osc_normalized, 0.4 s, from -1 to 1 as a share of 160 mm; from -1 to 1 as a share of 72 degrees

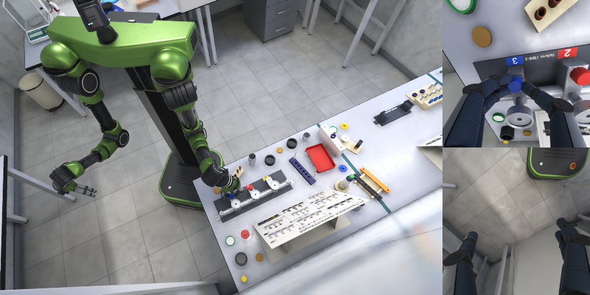R 445 -326 109, 0 0 -100, -15 99 0, 126, tips 0 -75 146, 12 74 147, -12 74 147. L 302 440 66, 14 2 -99, -37 93 -4, 13, tips 0 16 143, 12 -15 146, -12 -15 146. Base. Camera 639 586 1218, -45 -19 -87, -22 97 -10

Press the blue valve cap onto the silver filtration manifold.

[0.000, 0.000, 0.000, 0.000, 0.000, 0.000, -1.00, 0.000, 0.000, 0.000, 0.000, 0.000, 0.000, 0.000, 0.000, 0.000, -0.001, -0.002, -0.044, 0.000, 0.000, 0.000, 0.99, 0.000, 0.000, 0.000, 0.000, 0.008, -0.001, 0.000, 0.007, -0.007, 0.000, 0.000, 0.000]
